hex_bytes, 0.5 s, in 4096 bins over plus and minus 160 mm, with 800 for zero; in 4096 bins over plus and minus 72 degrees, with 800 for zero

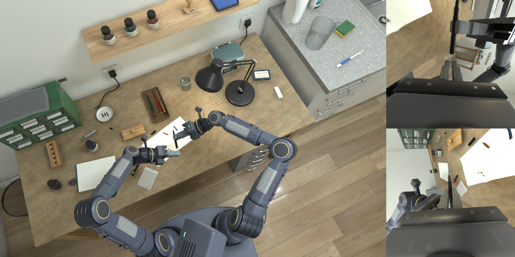R -103 1249 472, -84 50 -20, 48 87 12, 9. L -99 1251 389, 84 51 19, 49 -86 11, 7. Base. Camera 1416, -2 92 38, 100 2 0

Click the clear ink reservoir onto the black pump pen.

800800800800800800FFF8E58037F9800800800FED800800800
